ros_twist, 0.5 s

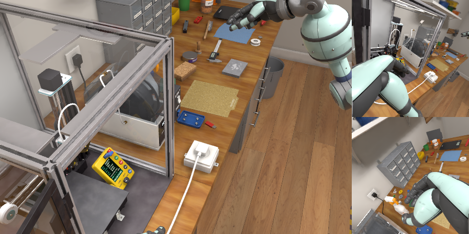R 473 -504 400, 73 40 -55, 36 -91 -19, 21, tips 15 28 125, 24 63 126, 6 66 125, -10 40 66. L 370 124 294, -32 -69 -65, -90 44 -2, 96, tips 15 12 123, 21 -106 124, 4 -106 125, -13 -107 122. Camera 283 348 812, 30 -69 -66, -92 -40 0

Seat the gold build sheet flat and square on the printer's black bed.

right_twist: {linear: {x: 0.111, y: -0.169, z: -0.141}, angular: {x: 0.20, y: 0.10, z: 0.26}}
right_gripper: {position: 0.012}
right_thumb: {thumb_x: 0.001, thumb_y: 0.015, thumb_z: -0.004}
right_index: {index_x: -0.001, index_y: -0.006, index_z: -0.002}
right_middle: {middle_x: 0.000, middle_y: -0.011, middle_z: -0.002}
right_ring: {ring_x: 0.000, ring_y: 0.001, ring_z: -0.003}
left_twist: {linear: {x: -0.060, y: 0.078, z: -0.031}, angular: {x: -0.01, y: 0.01, z: -0.41}}
left_gripper: {position: 0.096}
left_thumb: {thumb_x: 0.000, thumb_y: 0.000, thumb_z: 0.000}
left_index: {index_x: 0.000, index_y: 0.000, index_z: 0.000}
left_middle: {middle_x: 0.000, middle_y: 0.000, middle_z: 0.000}
left_ring: {ring_x: 0.000, ring_y: 0.000, ring_z: 0.000}
